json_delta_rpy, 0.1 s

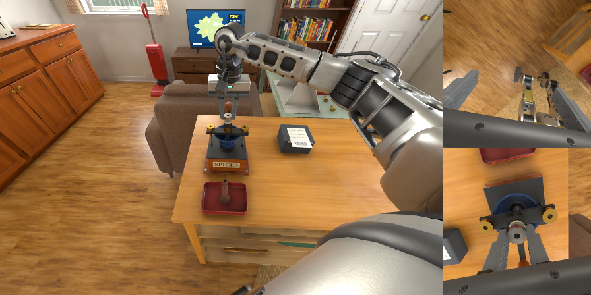R 509 -258 232, 0 0 -100, 46 89 0, 26. L 417 288 426, 0 0 -100, 0 -100 0, 110. Base. Head -27 46. Camera 112 -36 547, 62 -31 -72, -45 -89 0

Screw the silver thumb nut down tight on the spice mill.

{"right": {"rotation": {"roll": 0.0, "pitch": 0.0, "yaw": -12.9}, "grip": 0.19}}
